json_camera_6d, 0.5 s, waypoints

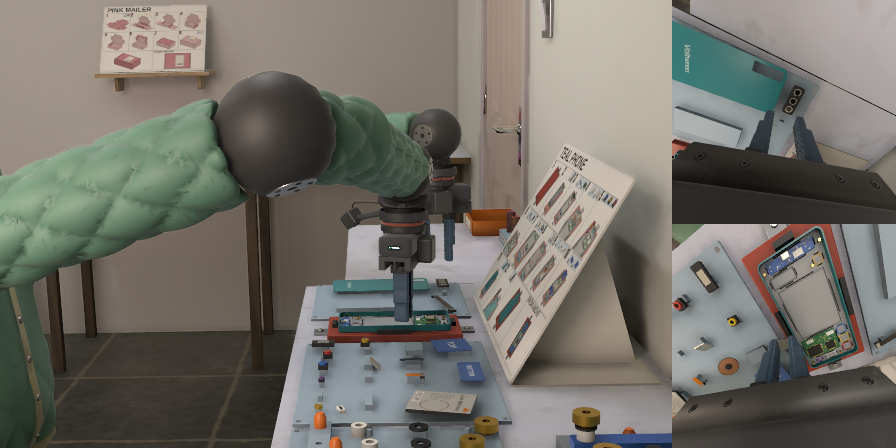R 99 128 1454, 2 98 18, 28 -18 94, 13. L 176 53 1723, 3 99 14, 99 -5 16, 28. Camera 1269, -3 -98 -19
{"right": {"position": [0.099, 0.128, 1.454], "rotation": [-0.959, -0.034, 0.281, 0.283, -0.180, 0.942], "gripper": 0.013}, "left": {"position": [0.176, 0.053, 1.723], "rotation": [-0.164, -0.136, 0.977, 0.986, -0.055, 0.158], "gripper": 0.028}}

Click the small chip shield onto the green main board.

{"right": {"position": [0.143, 0.127, 1.508], "rotation": [-0.999, 0.018, 0.041, 0.037, -0.191, 0.981], "gripper": 0.011}, "left": {"position": [0.176, 0.053, 1.724], "rotation": [-0.164, -0.136, 0.977, 0.986, -0.055, 0.158], "gripper": 0.028}}
